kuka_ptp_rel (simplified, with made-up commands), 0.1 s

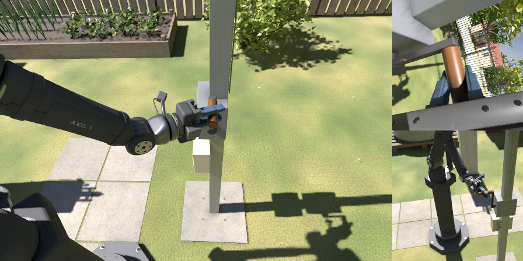R joints -77 30 113 1 -44 -86, 168 603 1027, 24 96 -15, 13 13 98, 28. Camera 467 276 1462, -51 42 -75, 67 74 -4

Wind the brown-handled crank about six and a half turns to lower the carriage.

PTP_REL {A1 1.40, A2 2.82, A3 -3.21, A4 -2.06, A5 0.35, A6 1.30}
GRIP(0.0)
